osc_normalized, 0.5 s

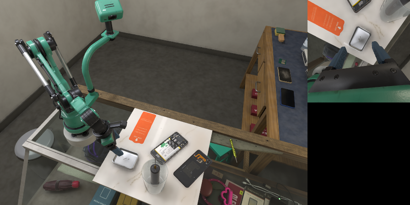R 221 -61 129, 25 18 -95, 61 -79 1, 60. Camera 462 -348 728, -24 64 -74, 94 35 0

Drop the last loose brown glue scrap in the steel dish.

[-0.004, 0.001, 0.004, 0.000, 0.000, 0.000, -0.58]
